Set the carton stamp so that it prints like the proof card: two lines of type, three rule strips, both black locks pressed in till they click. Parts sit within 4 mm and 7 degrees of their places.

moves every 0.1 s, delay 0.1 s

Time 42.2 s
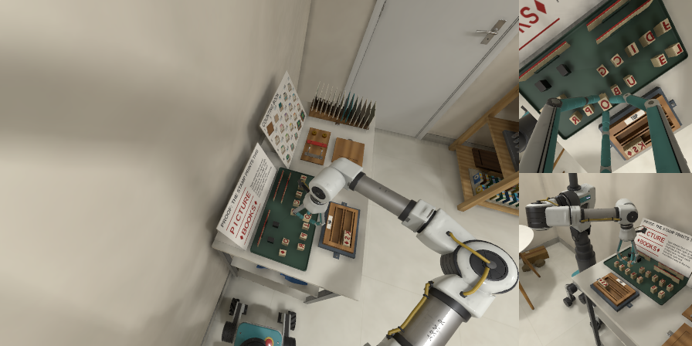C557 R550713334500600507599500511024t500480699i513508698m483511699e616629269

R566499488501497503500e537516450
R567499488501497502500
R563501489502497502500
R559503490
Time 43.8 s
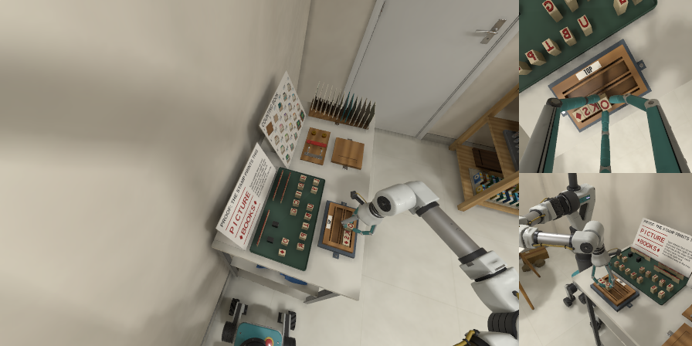C557 R591719327493599510598506518025t500480699i513508698m482510699e635641240

R499503499500500499500
R500502499499500498500
R498502499498500495500
R496503499498500493500
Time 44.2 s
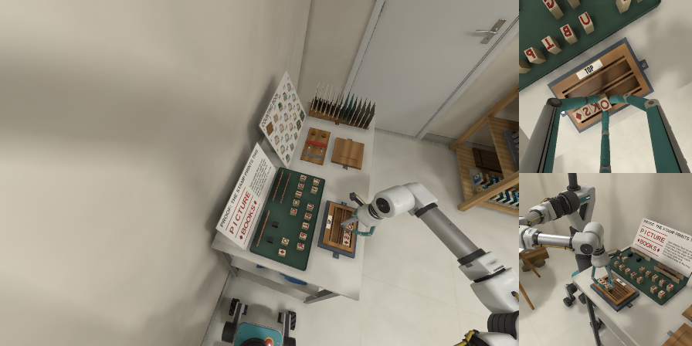C557 R591721327493599509598505519025t500480699i513508698m482510699e635642241

R494504498498500493500e494493513
R494505498498500494500
R495503498
hold
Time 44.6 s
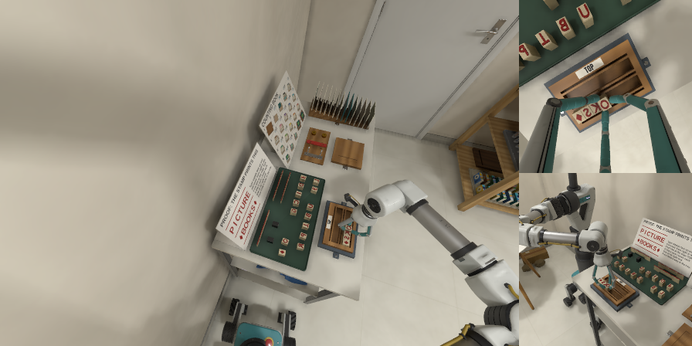C557 R590722326501600507598498519025t500480699i513508698m482510699e634639245

hold
hold
R499500499t500502499m502498499
Rt500499500m499500500
R499501499i501501500m499500500
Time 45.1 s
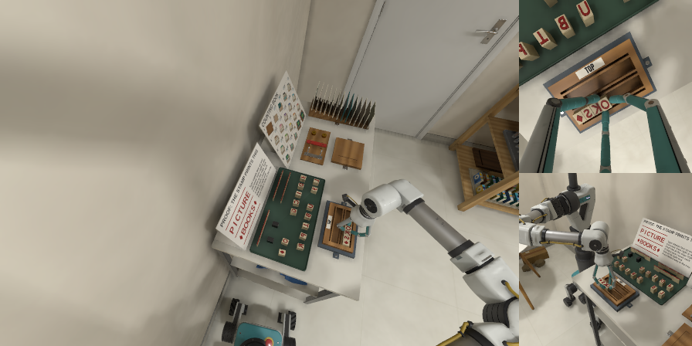C557 R590723326502600506598497519024t500480699i513508698m482511699e633639246

Rt500498500i502501500m498500500
R498498499t500498500i503501500m498501500
R498495499i502501500
R498486499i502502500
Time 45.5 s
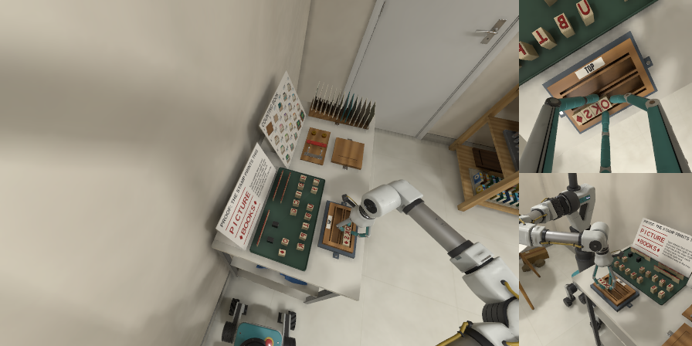C557 R590723326502600506598497519029t500478699i515508698m480512699e633639245

R495480499i503502501m500499500
R483479497i503502501
R467484494500501499500
R450492491500502500500i502501501e490490519
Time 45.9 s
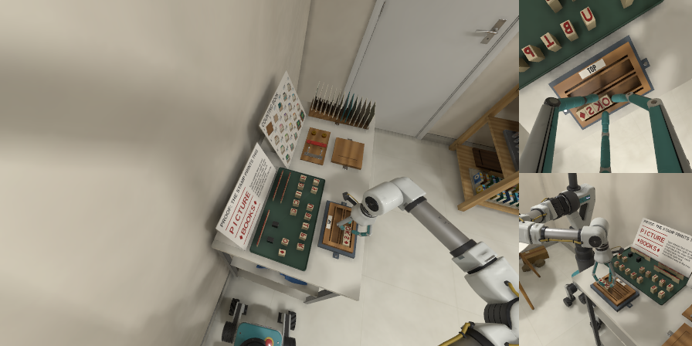C557 R588718326502600506598497519032t500477699i518511699m479512700e633637246

R440497489
R435501488500502500500
R434502488500502500500
R433502488500502500500
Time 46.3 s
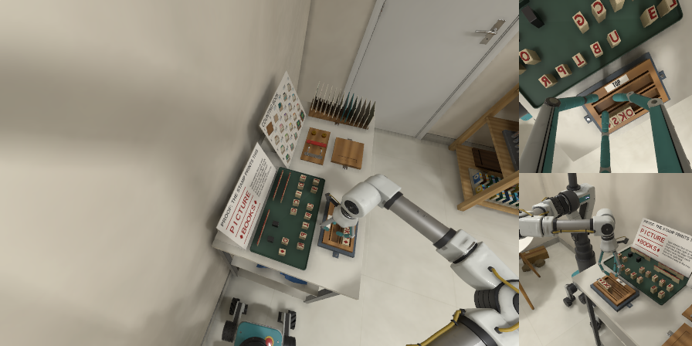C557 R570718324503600506598496517033t500477699i520512700m479511699e628634255

R434502488500502501500
R434502488500502501500
R434502488500502501500e466485537
R438502489500502501500e464484533
